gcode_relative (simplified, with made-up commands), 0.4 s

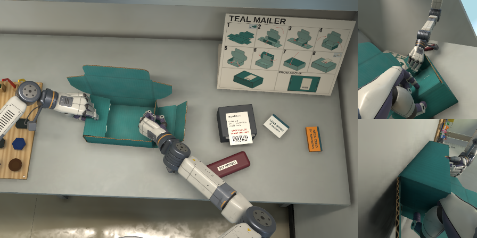R 607 -111 862, 90 -8 -44, 8 100 -2, 0, tips 18 36 106, 20 50 107, 7 46 63, -10 43 56, -22 42 51. L 571 103 896, -2 -38 -92, 5 92 -38, 20, tips 15 -21 124, 15 -68 124, 6 -44 70, -10 -41 62, -21 -39 56. Base. Camera 104 -216 2201, 34 1 -94, 4 -100 0

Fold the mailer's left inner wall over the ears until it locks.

T2 G91 G1 X0.9 Y2.2 Z-9.4 A9.2 B-0.4 C0.0 S2.1
T2 M100 (thumb) -0.1 -3.4 -0.8
T2 M100 (index) 0.1 2.6 0.0
T2 M100 (ring) 0.1 0.2 1.0
